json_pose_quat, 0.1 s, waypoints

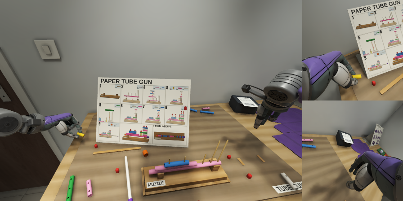R 616 -374 134, 0 0 -100, 70 -71 0, 26, tips 15 26 124, 24 68 125, 6 68 125, -10 40 66. L 513 366 84, 13 -37 -92, -99 -9 -10, 2, tips 14 -34 124, 16 -57 125, 7 -44 68, -10 -41 61. Base. Head 7 30. Camera 193 12 456, 86 11 -50, 13 -99 0
{"right": {"position": [0.616, -0.374, 0.134], "rotation": [0.001, 0.925, 0.380, -0.001], "gripper": 0.026, "thumb": [0.015, 0.026, 0.124], "index": [0.024, 0.068, 0.125], "middle": [0.006, 0.068, 0.125], "ring": [-0.010, 0.040, 0.066]}, "left": {"position": [0.513, 0.366, 0.084], "rotation": [0.094, 0.716, -0.668, 0.178], "gripper": 0.002, "thumb": [0.014, -0.034, 0.124], "index": [0.016, -0.057, 0.125], "middle": [0.007, -0.044, 0.068], "ring": [-0.010, -0.041, 0.061]}, "base": [0.000, 0.000, 0.000], "head": [0.130, 0.528]}

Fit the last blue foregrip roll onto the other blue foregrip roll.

{"right": {"position": [0.616, -0.374, 0.133], "rotation": [0.000, 0.924, 0.383, 0.001], "gripper": 0.027, "thumb": [0.015, 0.026, 0.125], "index": [0.024, 0.068, 0.126], "middle": [0.006, 0.068, 0.126], "ring": [-0.010, 0.040, 0.065]}, "left": {"position": [0.518, 0.363, 0.090], "rotation": [0.056, 0.749, -0.651, 0.112], "gripper": 0.001, "thumb": [0.015, -0.039, 0.123], "index": [0.017, -0.053, 0.124]}}
